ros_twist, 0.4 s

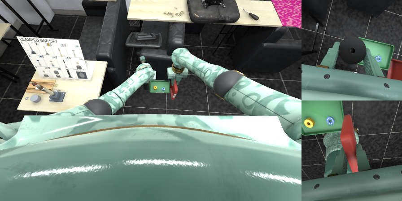R 453 -154 960, -16 -3 -99, 9 -100 2, 19. L 498 29 965, 46 1 -89, -1 -100 -2, 49. Base. Head 0 69. Camera 67 1 1643, 36 0 -93, 0 -100 0

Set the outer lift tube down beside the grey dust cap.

right_twist: {linear: {x: 0.000, y: 0.000, z: 0.000}, angular: {x: 0.00, y: 0.00, z: 0.00}}
right_gripper: {position: 0.000}
left_twist: {linear: {x: 0.000, y: 0.000, z: 0.000}, angular: {x: 0.00, y: 0.00, z: 0.00}}
left_gripper: {position: 0.039}
cmd_vel: {linear: {x: -0.048, y: 0.022}, angular: {z: -0.005}}
head: {pan: 0.00, tilt: 0.00}
